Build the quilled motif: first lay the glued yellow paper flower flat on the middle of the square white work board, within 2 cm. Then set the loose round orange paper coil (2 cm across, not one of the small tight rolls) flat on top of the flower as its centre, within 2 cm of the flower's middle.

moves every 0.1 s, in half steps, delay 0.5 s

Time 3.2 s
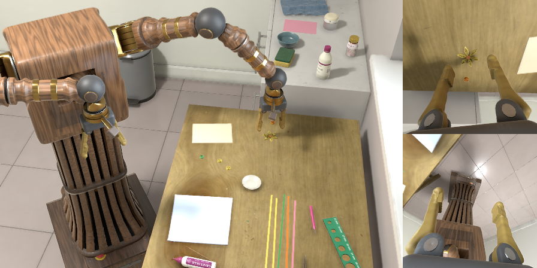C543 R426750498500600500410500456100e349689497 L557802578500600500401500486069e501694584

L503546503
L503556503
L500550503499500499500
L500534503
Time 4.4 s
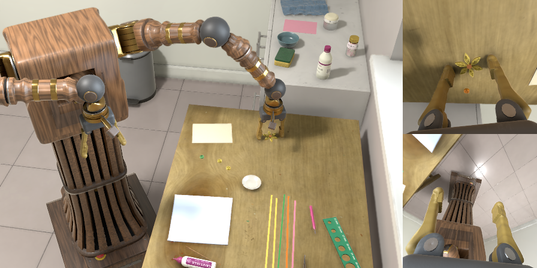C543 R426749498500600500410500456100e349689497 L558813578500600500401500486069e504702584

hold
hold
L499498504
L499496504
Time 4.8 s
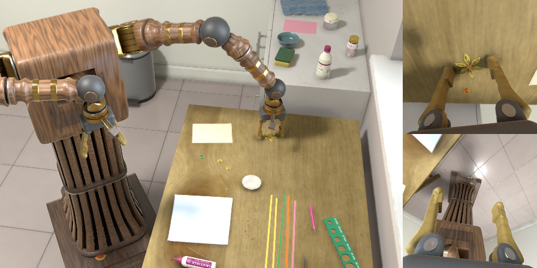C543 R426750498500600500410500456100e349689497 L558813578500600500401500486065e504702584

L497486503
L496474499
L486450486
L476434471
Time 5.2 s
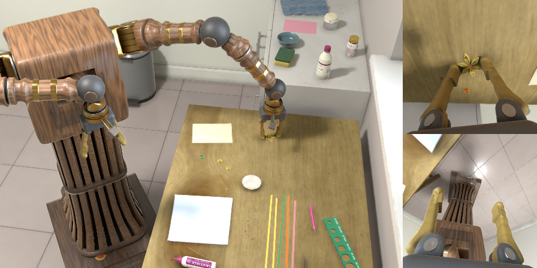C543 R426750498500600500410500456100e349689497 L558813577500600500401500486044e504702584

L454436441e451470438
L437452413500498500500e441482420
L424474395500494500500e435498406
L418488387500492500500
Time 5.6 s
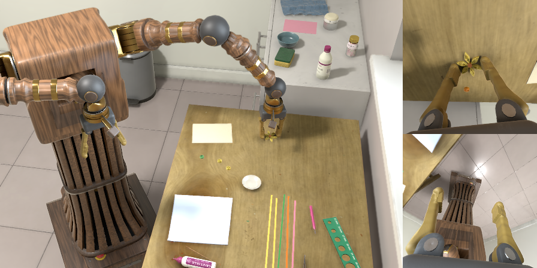C543 R426749498500600500410500456100e349689497 L558811577500600500401500486044e504701584

L415496384500490500500
L415498384500488500500
L413500382499486501500
L416498382499486501500
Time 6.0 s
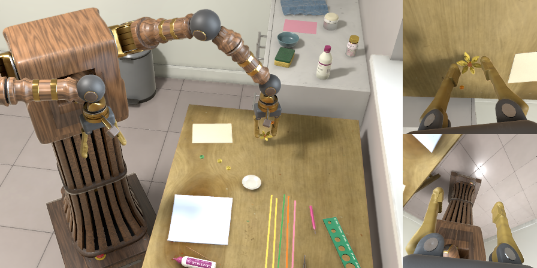C543 R426750498500600500410500456100e349689497 L550802566500600500401500485044e497692579

L416498382499486501500
L415498384500486500500e427552423
L415498384500486500500e425558428
L413498382499486501500e430562435
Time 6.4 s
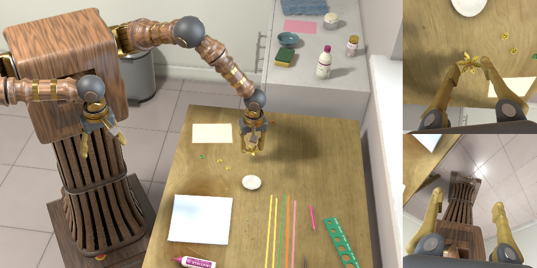C543 R426749498500600500410500456100e349689497 L538801549501600500402501480044e485690566

L413498382499486501500
L415498384499486501500
L415500384497486500500
L415502387497488500500
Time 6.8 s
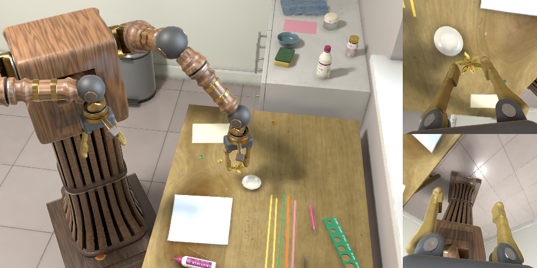C543 R426749498500600500410500456100e349689497 L523801527500600501404501471044e473692555

L421508398497490500500
L432510412500492500500
L450512437500494500500
L467510462499496501500
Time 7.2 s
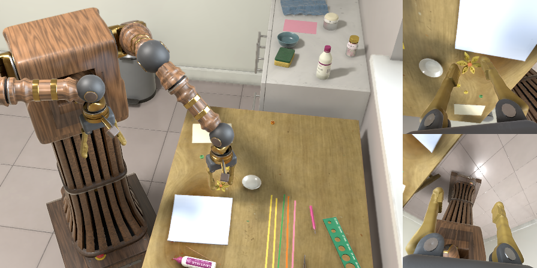C543 R426749498500600500410500456100e349689497 L509801506500600501407500463044e460698546

L481506485
hold
hold
hold
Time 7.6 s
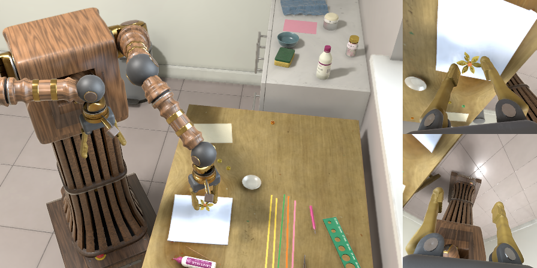C543 R426749498500600500410500456100e349689497 L497802489500600501409500458044e452706541

hold
hold
hold
L499498504
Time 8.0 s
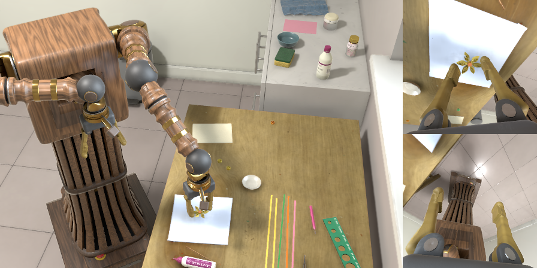C543 R426749498500600500410500456100e349689497 L494804485500600500410500457044e451710539

hold
hold
hold
L497506506
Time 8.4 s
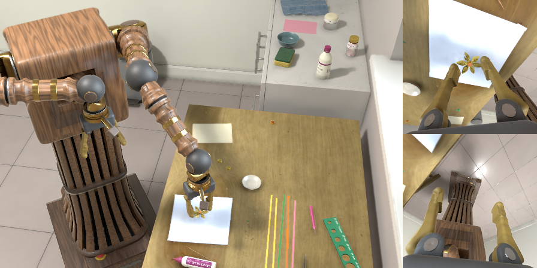C543 R426749498500600500410500456100e349689497 L494804485500600500410500457044e451710539

L499516504
L499528504
L499532504
L497528506
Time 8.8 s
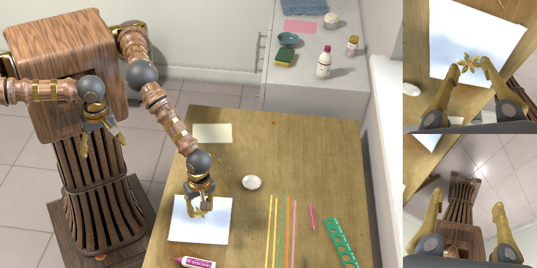C543 R426750498500600500410500456100e349689497 L494804485500600500410500457044e451710539

L497520506499500499521
L497512506
hold
hold
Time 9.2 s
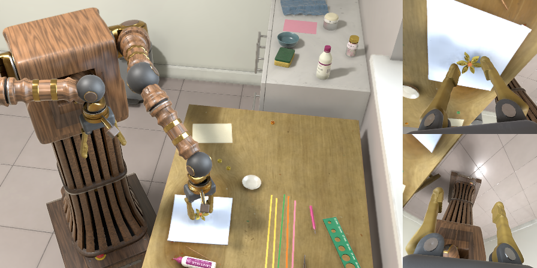C543 R426749498500600500410500456100e349689497 L495806485500600500410500457044e452712539

hold
hold
L497484509
L500468514
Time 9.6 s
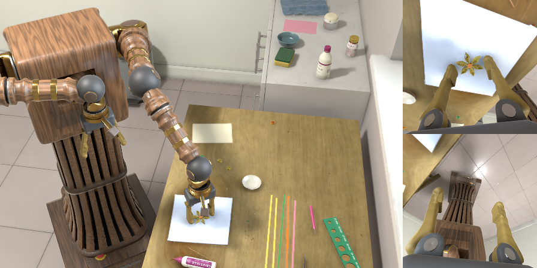C543 R426749498500600500410500456100e349689497 L495811485500600500410500457064e453715539

L513450532e511494503
L526442556
L545452583
L557468602500498500500
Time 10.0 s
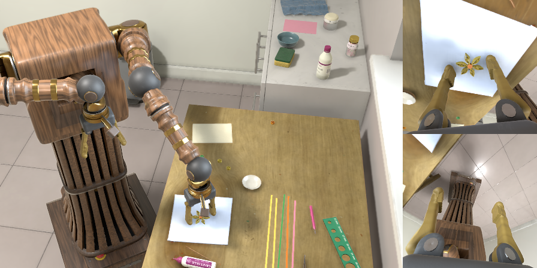C543 R426749498500600500410500456100e349689497 L495811485500600500410500457065e453715539

L565484616499496499500
L568492619496494499461
L568496622493492496500
L568498622493490496500e561486529
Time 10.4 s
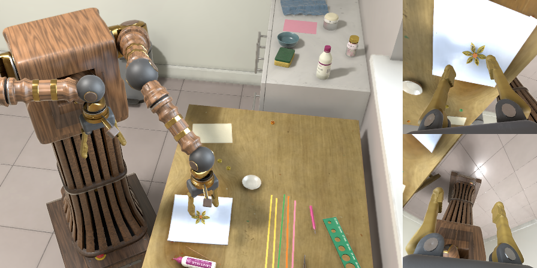C543 R426750498500600500410500456100e349689497 L498804490501600500410500457065e452709540

L568498622493488493500e561488532
L570498621493488493492
L570496621491486492500
L570498621491486492500
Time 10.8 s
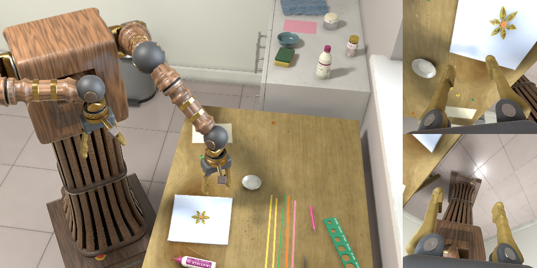C543 R426750498500600500410500456100e349689497 L509801508501600498411500455058e457698545

L568498622490486493500
L568498622490486493500
L568498622490486493500
L570498621490484490500e572508573
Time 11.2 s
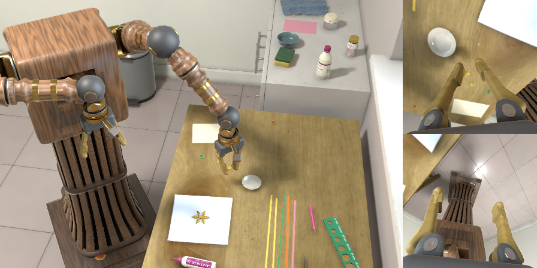C543 R426750498500600500410500456100e349689497 L520801527505600493414501449023e467690553

L571498622490484490500e566512575
L570498621490486490500
L571498622491486492500
L571498622491488492500
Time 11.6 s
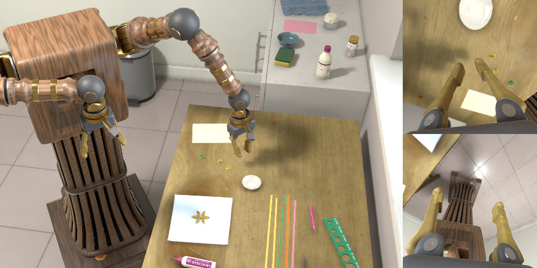C543 R426750498500600500410500456100e349689497 L532801547509599488418501442023e482684567

L570500621493488493500
L568502619493488493500
L561506609494490494500
L549510593494492494500
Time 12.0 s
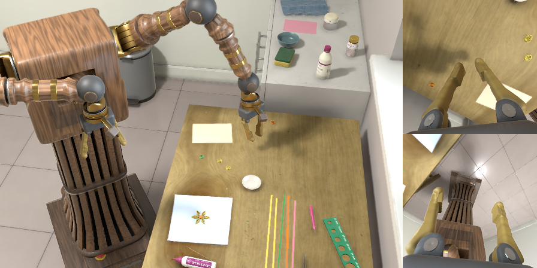C543 R426750498500600500410500456100e349689497 L544801566515597483423501436023e494682585

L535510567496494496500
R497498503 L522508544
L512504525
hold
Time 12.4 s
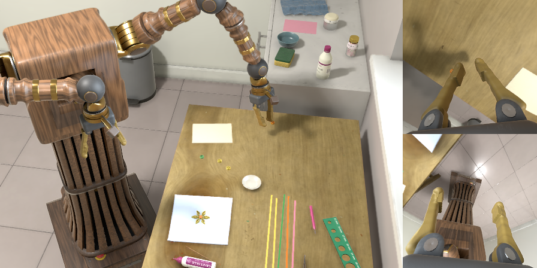C543 R426749498500600500410500456100e349689497 L556802586520596480428500431023e502684604

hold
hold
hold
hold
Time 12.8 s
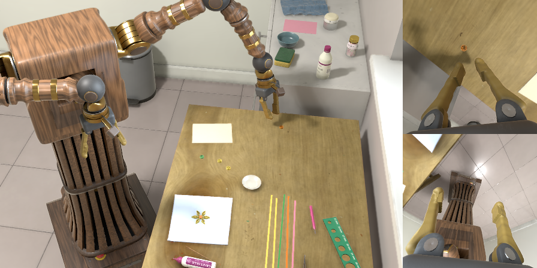C543 R426749498500600500410500456100e349689497 L562804596522595478430500428023e505688615

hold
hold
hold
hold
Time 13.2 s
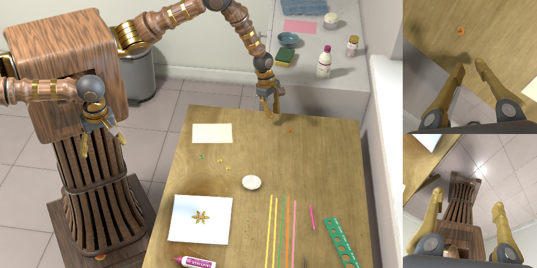C543 R426749498500600500410500456100e349689497 L562804597522595478430500428023e506689616

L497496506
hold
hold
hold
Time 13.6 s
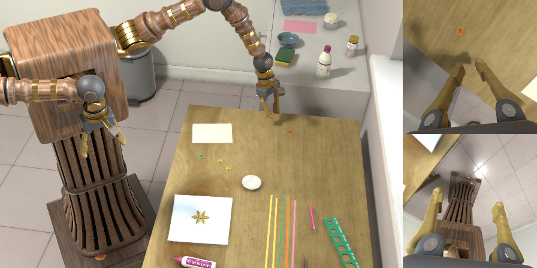C543 R426749498500600500410500456100e349689497 L562804597522595478430500428023e506689616

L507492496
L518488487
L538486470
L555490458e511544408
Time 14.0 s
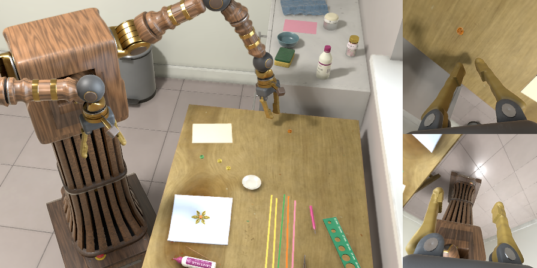C543 R426749498500600500410500456100e349689497 L562804597522595478430500428023e506689616

L562496451
L557502452
L543504464
L528504477
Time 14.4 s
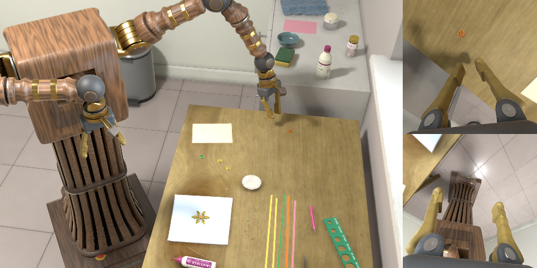C543 R426749498500600500410500456100e349689497 L563803596522595478430500428023e506689615

hold
hold
hold
hold
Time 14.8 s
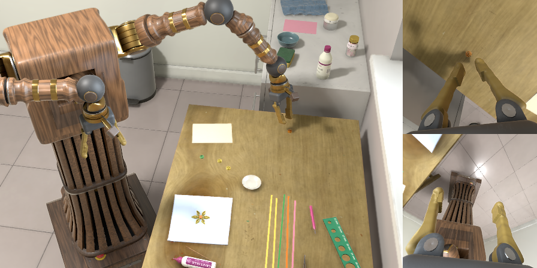C543 R426749498500600500410500456100e349689497 L574803588522595479430500428023e507694604

hold
hold
L499496504
hold
hold
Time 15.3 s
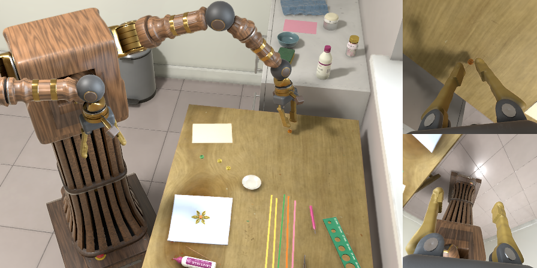C543 R426749498500600500410500456100e349689497 L576804585522595478430500428023e508698601

L500508503
L500520503
L501534501
L500538503
L499534501
L499524504
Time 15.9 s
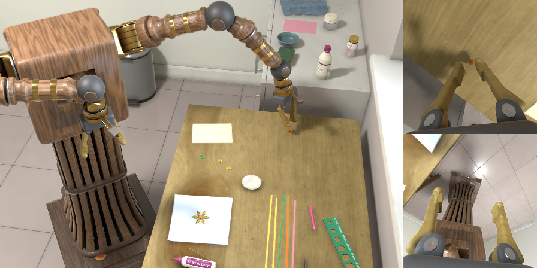C543 R426749498500600500410500456100e349689497 L576804585522595478430500428023e508698601

hold
hold
L497498503
L497498503500500500491
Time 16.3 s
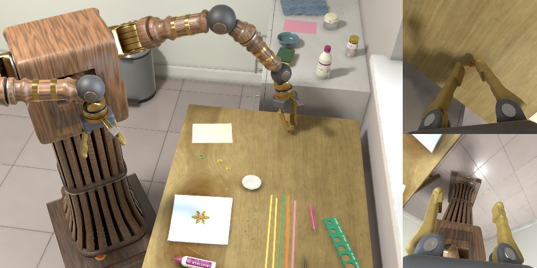C543 R426749498500600500410500456100e349689497 L577809585522595478430500428023e510702602

hold
hold
hold
hold
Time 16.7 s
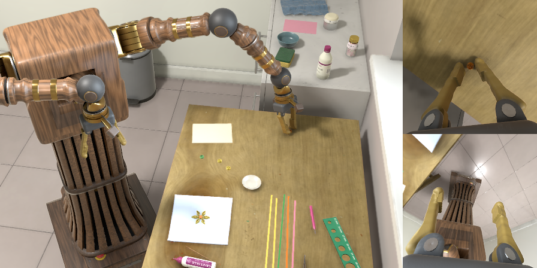C543 R426749498500600500410500456100e349689497 L577812585522595478430500428023e511705602

L501496501
L504498499
L506498497
L507496496
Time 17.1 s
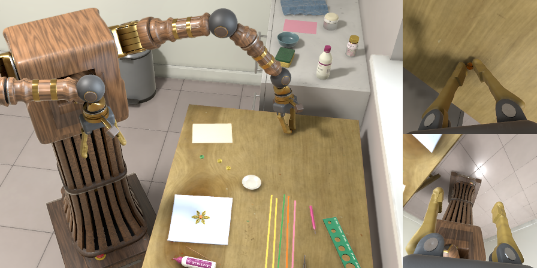C543 R426749498500600500410500456100e349689497 L577813585522595478430500428014e511705602

L507496496
L508494494
L506492494
L506490494
L504480496
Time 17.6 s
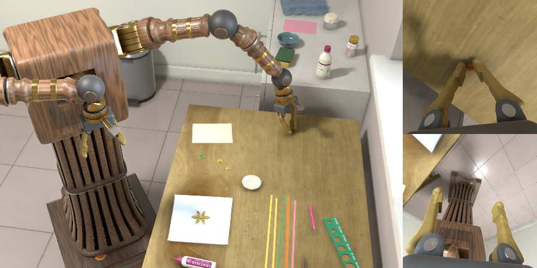C543 R426749498500600500410500456100e349689497 L578813584522595478430500428014e511706601

L503468500
L501458501
L500456503
L499468501
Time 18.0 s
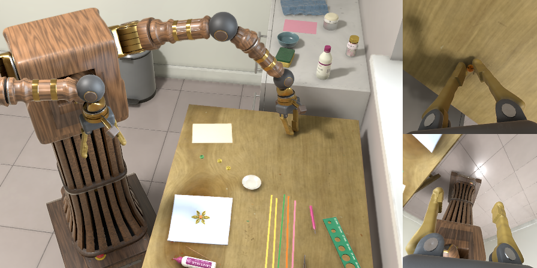C543 R426749498500600500410500456100e349689497 L579812582522595478430500428014e511707600

hold
hold
L499494504
hold
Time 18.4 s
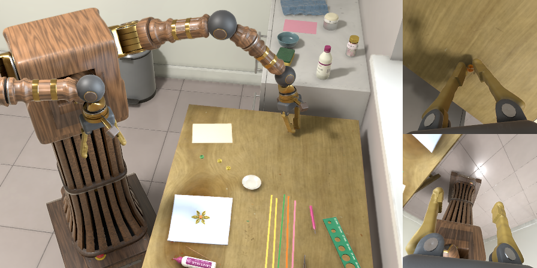C543 R426749498500600500410500456100e349689497 L580808582522595478430500428014e510705599

L499496504
hold
hold
L491484497
L484472487
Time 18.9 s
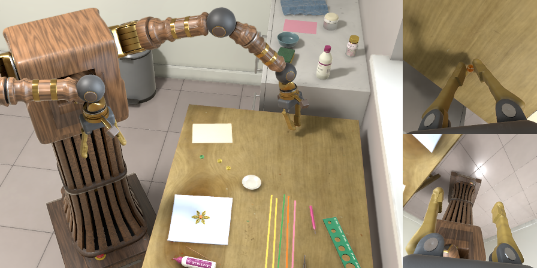C543 R426749498500600500410500456100e349689497 L580805581522595478430500428014e509702599

L463462464
L444462440e465468430
L424472418e456468416
L414482405500502500500e452474409
L405492400500504500500
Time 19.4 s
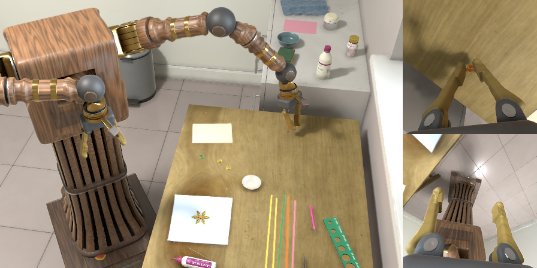C543 R426749498500600500410500456100e349689497 L580804581522595478430500428014e509702599

L404494398500506500500
L402498397500508500500
L404498395500510500500
L405498397500512500500
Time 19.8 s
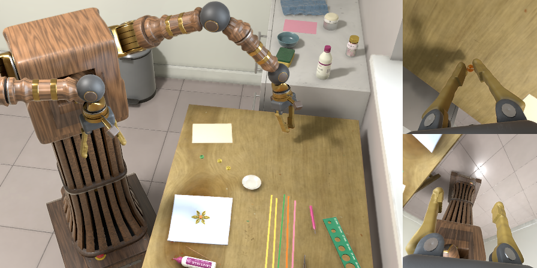C543 R426749498500600500410500456100e349689497 L571799570522595478430500428014e504694593

L405498397499512501500
L402498397499512501500e432520403
L404498395499512501500
L404500395500512500500
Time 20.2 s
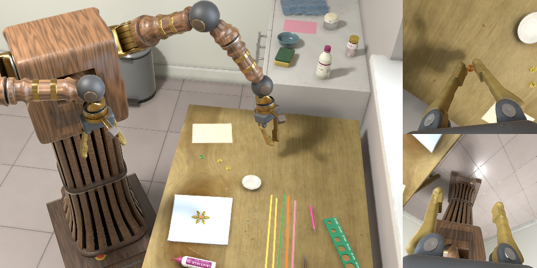C543 R426749498500600500410500456100e349689497 L555799552522595478428501431014e496687583

L405498397500514500500
L404500398500514500500
L405498397499514501500
L405498397499512501500
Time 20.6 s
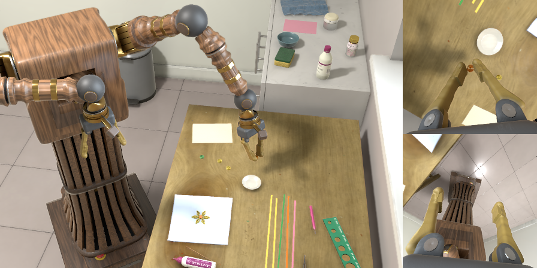C543 R426749498500600500410500456100e349689497 L540799534520595476423500436014e487685572

L405500397499512501500
L404500395499510499500e407564426
L404504398499510499500e410572432
L411508408499510499500
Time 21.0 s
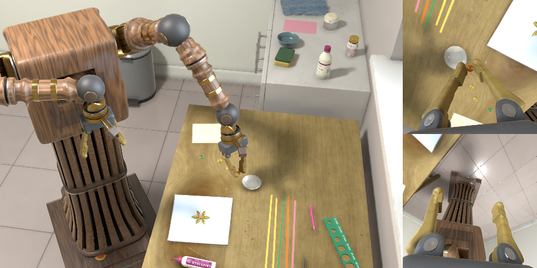C543 R426749498500600500410500456100e349689497 L524799516518595475418501442014e475685560

L425512422499508501500e454570455
L447512446499506501500e480560469
L467510468e497552477
L484506485e505544483
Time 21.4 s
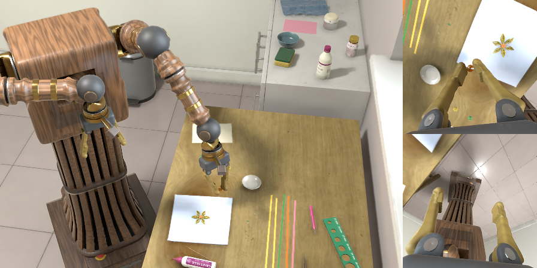C543 R426749498500600500410500456100e349689497 L508799498516595474415501448014e460689550

hold
L499498501
hold
hold
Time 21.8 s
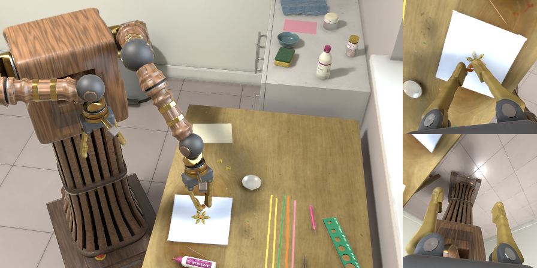C543 R426749498500600500410500456100e349689497 L497801485515595474413500452014e449695544

hold
hold
hold
hold
L501498504
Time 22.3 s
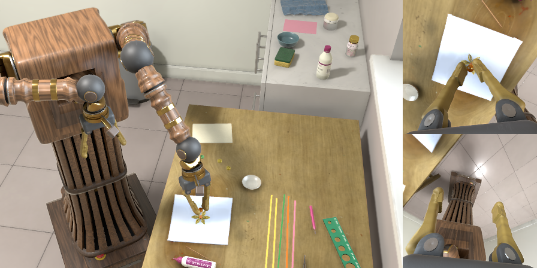C543 R426749498500600500410500456100e349689497 L495802483515595473412500452014e449696543

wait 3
L499508504
L499520504
L500532503
L501538504
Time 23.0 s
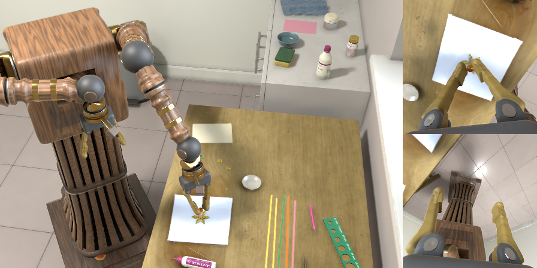C543 R426749498500600500410500456100e349689497 L496802483515595473412500452014e449696543

L500534506
L499524504499500499508
L499514504
L499504504
hold
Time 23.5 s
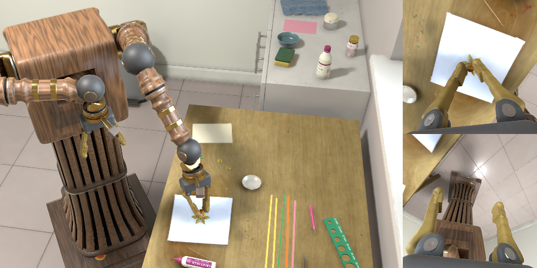C543 R426749498500600500410500456100e349689497 L496805483515595473412500452014e450698543

hold
hold
L500488506
L500474506501500501539
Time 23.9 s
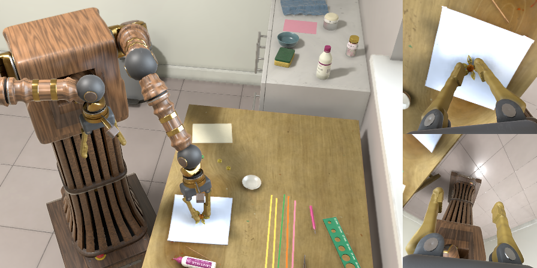C543 R426749498500600500410500456100e349689497 L496810483515595473412500452022e451702542

L497448509504500504500
L495426511511500508500e496496501
L490412519517500511500e499490504
L489410523521498512500e507490507
L489424523523500511500e514502503
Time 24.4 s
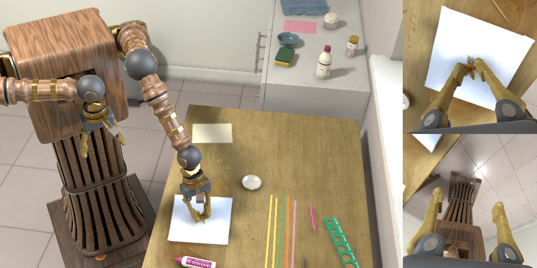C543 R426749498500600500410500456100e349689497 L496810483515595473412501452022e451702542

L492444520520500511500e518518495
L496466513514500508500e520532488
L497484509e517536486
Le517538486
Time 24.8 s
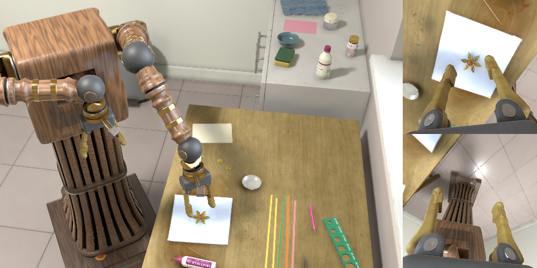C543 R426749498500600500410500456100e349689497 L495800484512597478412500452061e449696544

hold
hold
hold
hold
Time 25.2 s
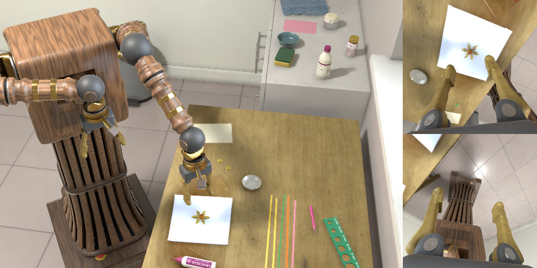C543 R426749498500600500410500456100e349689497 L494789487506599489412500452061e449692546

hold
hold
hold
hold
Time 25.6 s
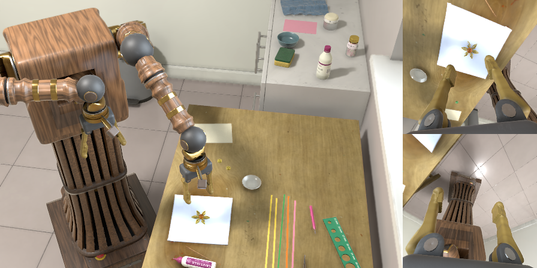C543 R426749498500600500410500456100e349689497 L494789487505599491412500452061e449692546

hold
hold
hold
hold
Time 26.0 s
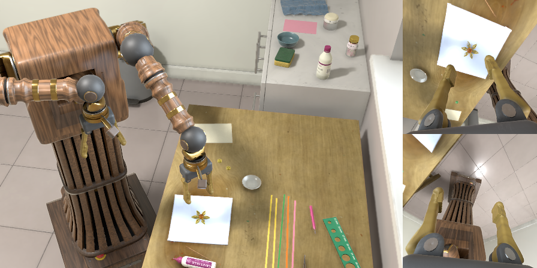C543 R426749498500600500410500456100e349689497 L494789487505599491412500452061e449692546

done
